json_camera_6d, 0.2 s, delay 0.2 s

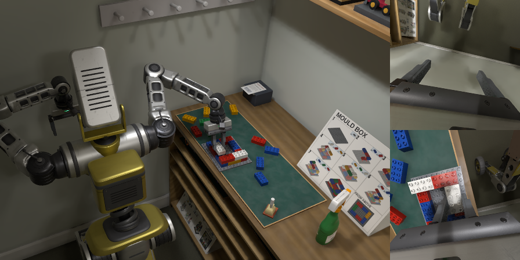R 104 70 1732, 7 90 42, -92 23 -33, 31. L -518 -6 1644, -3 78 63, -89 27 -38, 110. Base. Camera 1216, 3 -78 -63
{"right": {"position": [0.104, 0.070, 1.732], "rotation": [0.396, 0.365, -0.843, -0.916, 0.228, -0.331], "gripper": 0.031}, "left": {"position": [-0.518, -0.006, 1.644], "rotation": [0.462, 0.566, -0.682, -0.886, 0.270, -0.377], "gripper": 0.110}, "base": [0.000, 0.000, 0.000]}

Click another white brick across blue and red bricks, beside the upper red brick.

{"right": {"position": [0.103, 0.082, 1.742], "rotation": [0.395, 0.366, -0.843, -0.916, 0.227, -0.331], "gripper": 0.021}, "left": {"position": [-0.518, -0.006, 1.644], "rotation": [0.463, 0.566, -0.682, -0.886, 0.270, -0.377], "gripper": 0.110}, "base": [0.000, 0.000, 0.000]}
